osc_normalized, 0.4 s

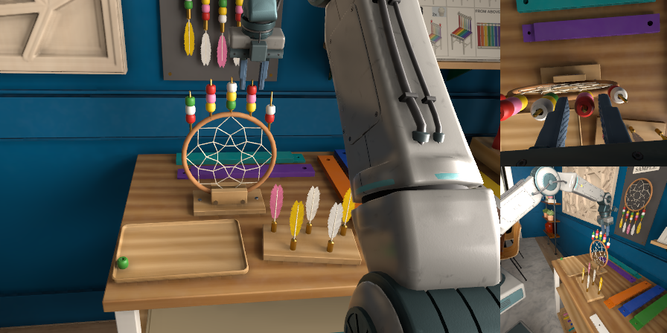R 698 -272 322, 23 -11 -97, -44 -90 0, 31. Base. Camera -22 242 590, 71 -52 -48, -56 -82 5

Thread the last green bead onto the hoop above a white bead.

[-0.139, 0.096, 0.003, 0.000, 0.000, 0.000, 0.44, 0.000, 0.000, 0.000]
